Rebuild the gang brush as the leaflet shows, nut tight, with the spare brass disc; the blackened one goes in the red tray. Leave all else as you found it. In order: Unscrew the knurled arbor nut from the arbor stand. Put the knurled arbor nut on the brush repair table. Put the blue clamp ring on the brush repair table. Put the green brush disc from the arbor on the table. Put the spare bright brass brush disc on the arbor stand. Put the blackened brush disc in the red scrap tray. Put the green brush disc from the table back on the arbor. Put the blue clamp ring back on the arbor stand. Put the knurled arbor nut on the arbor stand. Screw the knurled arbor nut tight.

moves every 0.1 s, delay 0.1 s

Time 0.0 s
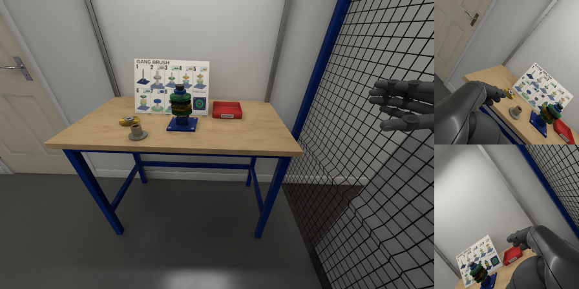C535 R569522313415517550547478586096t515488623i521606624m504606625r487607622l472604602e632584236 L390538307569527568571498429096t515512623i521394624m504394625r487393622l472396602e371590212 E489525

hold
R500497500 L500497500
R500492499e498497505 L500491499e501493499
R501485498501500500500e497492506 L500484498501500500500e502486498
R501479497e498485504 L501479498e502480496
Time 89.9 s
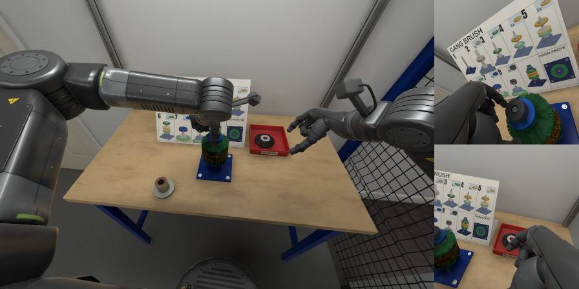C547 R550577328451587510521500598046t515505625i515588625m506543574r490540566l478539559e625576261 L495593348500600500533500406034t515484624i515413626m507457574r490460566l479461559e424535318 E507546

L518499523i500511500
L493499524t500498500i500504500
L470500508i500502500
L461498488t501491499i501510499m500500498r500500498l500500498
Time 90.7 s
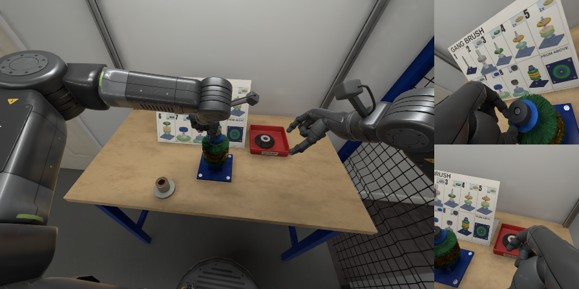C547 R550577328451587510521500598046t515505625i515588625m506543574r490540566l478539559e626577261 L494593349500600500534500406004t517466621i516436623m507457571r490460564l479461557e424535319 E507546

L527500522i500491502m500500502e523502505
L499500523
L472499507i501501500
L461498487i500503500
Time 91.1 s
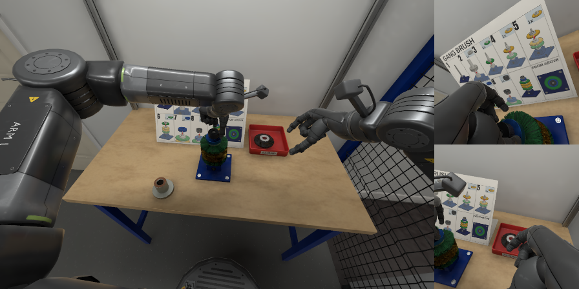C547 R550577328451586510521500598046t515505625i515588625m506543574r490540566l478539559e624576261 L499593357500600499533500406028t517482625i515422626m507457574r490460566l478461559e430535320 E507546

L474499475i500503499
L498499475t492494499
L527499491t497497500e527496506
L538500510t499499500
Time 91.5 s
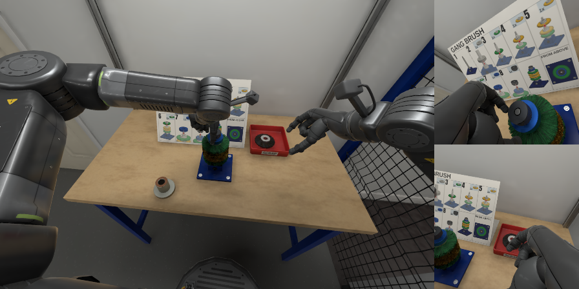C547 R550577328451587510521500598046t515505625i515588625m506543574r490540566l478539559e626576261 L495593349500600500533500406025t515482624i515425625m507457574r490460566l478461559e424535319 E507546

L522499522
L496499523i502505500
L470499508i501501501
L460499488
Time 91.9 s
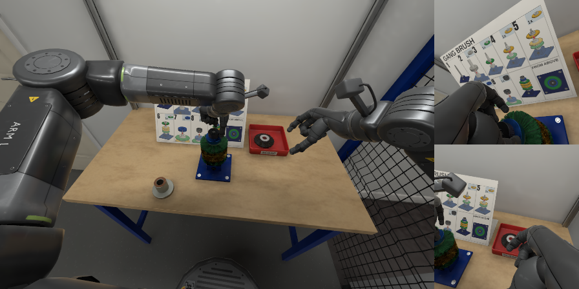C547 R550577328451586510521500598046t515505625i515588625m506543574r490540566l478539559e624576261 L499593357500600499533500406026t516482625i515425625m507457574r490460566l478461559e430535320 E507546

L475499476e479497494
L500499475t493493499e503493499
L527499490i500500499
L537499510t501500500
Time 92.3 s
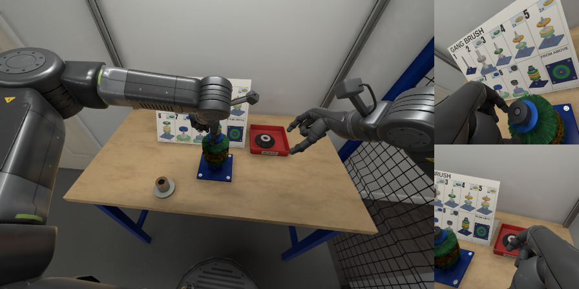C547 R550576328451587510521500598046t515505625i515588625m506544574r490540566l478539559e626576261 L495593348500600500533500406025t514481624i515425626m507457574r490460566l478461559e424534318 E507546

L522499523t501501500
L496499523i501505500
L470499507i500501500
L461499489
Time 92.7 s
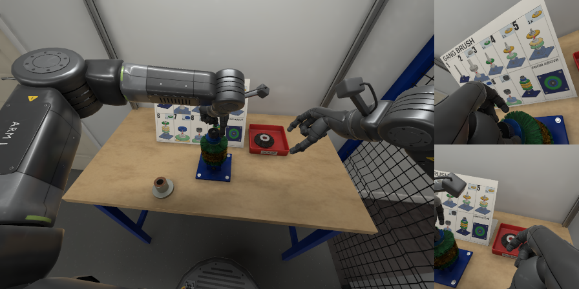C547 R550576328451586510521500598046t515505625i515588625m506543574r490540566l478539559e624576261 L499592357500600499533500406026t516483624i515425625m507457574r490460566l478461559e430534320 E507546

L476499484
L500499490t493492499e504495500
L515500496t498497500e517497504
L515500501t500499500e513498503
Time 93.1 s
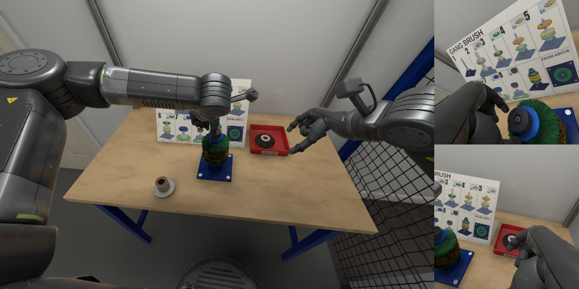C547 R550576328451587510521500598046t515505625i515588625m506543574r490540566l478539559e626576261 L495593352500600500533500406025t515481624i515425625m507457574r490460566l478461559e424534318 E507546

L507501501e507502502
hold
L498498499
Lt500501500
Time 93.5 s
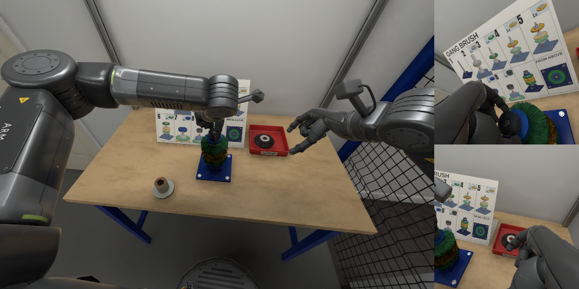C547 R550577328451587510521500598046t515505625i515588625m506543574r490540566l478539559e625576261 L497594353500600500533500406025t515481624i515425625m507457574r490460566l478461559e427535319 E507546

Lt500498500i500502500
Lt500496500i500504500
hold
Lt500496500i500504500
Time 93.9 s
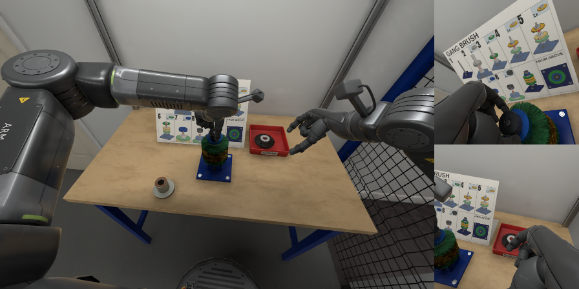C547 R550577328451587510521500598046t515505625i515588625m506543574r490540566l478539559e625576261 L497594353500600500533500406021t515479624i515428625m507457574r490460566l478461559e427535319 E507546

Lt500501500i499504500
L499499499
Lt501491499i501507499
Lt502475493i503522493m500500497r500500498l500500498
Lt504462486i506534485r500500497l501500497
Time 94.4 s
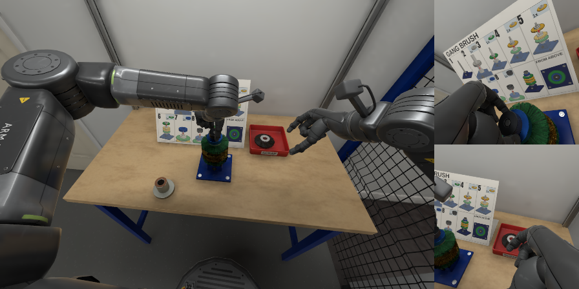C547 R550577328451587510521500598046t515505625i515588625m506543574r490540566l478539559e625576261 L497594353500600500533500406018t515477624i515431625m507457574r490460566l478461559e427535319 E507546

Lt505460483i507537482m500500497r500500497
Lt505459483i507539482m500500497r500500497l501499498
Lm500500497r500500497l501500498
Lm500500497r500500497l500500498
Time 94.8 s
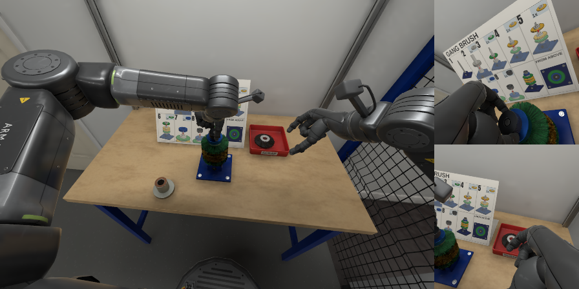C547 R550577328451587510521500598046t515505625i515588625m506543574r490540566l478539559e625576261 L497594353500600500533500406016t514475624i515432625m507457569r490460562l479460556e427535319 E507546

Lm500500497r500500497l500500498
hold
L499499499500501500500m500500497r500499498l500499498
L498499499500508500500
L498499499500515500500
